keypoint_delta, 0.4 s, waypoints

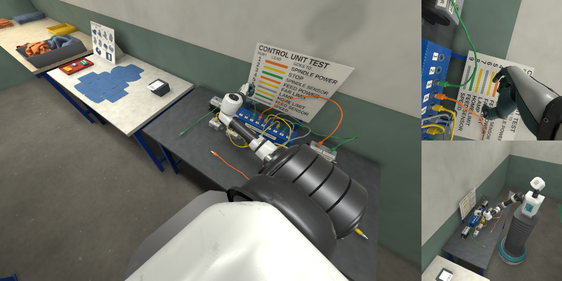R 231 481 611, 89 41 22, -18 -12 98, 43, tips 15 7 120, 15 86 120, 6 43 74, -10 41 65, -21 39 59. Base. Head -39 55. Camera 730, 0 82 57, 100 0 0

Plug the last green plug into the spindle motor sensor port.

R470474460452567495439584493t500500500i500500500m500500500r500499501l500500500 B500500500
